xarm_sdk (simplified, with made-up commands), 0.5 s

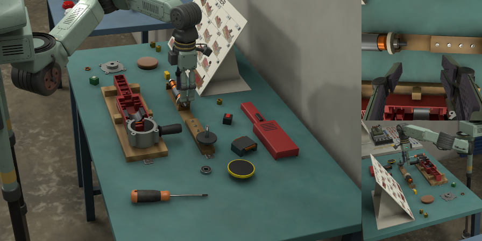R 652 -95 113, 0 0 -100, 3 -100 0, 62. Base. Camera 180 -1494 974, 26 79 -55, 95 -30 3
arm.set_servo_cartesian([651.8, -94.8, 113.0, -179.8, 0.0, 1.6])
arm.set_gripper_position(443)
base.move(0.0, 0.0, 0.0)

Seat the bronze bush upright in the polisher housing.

arm.set_servo_cartesian([727.5, -61.7, 85.3, -177.9, 4.1, -43.5])
arm.set_gripper_position(239)
base.move(1.1, -0.3, 0.0)
